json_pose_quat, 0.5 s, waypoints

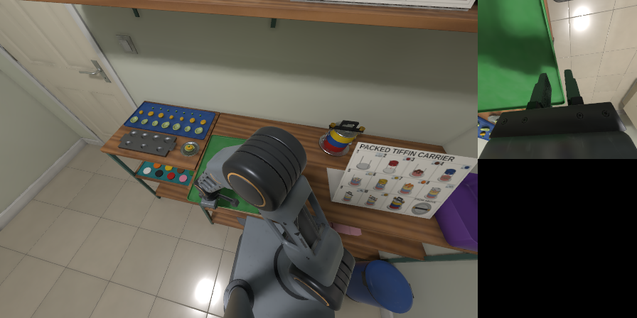R 216 349 65, 0 1 -100, -100 -6 -1, 26. Base. Head 14 55. Camera 9 185 744, 55 14 -82, 25 -97 0
{"arm": {"position": [0.216, 0.349, 0.065], "rotation": [0.005, -0.729, 0.685, 0.001], "gripper": 0.026}, "base": [0.000, 0.000, 0.000], "head": [0.253, 0.968]}

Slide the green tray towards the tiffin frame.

{"arm": {"position": [0.218, 0.349, 0.016], "rotation": [0.005, -0.729, 0.685, 0.002]}}
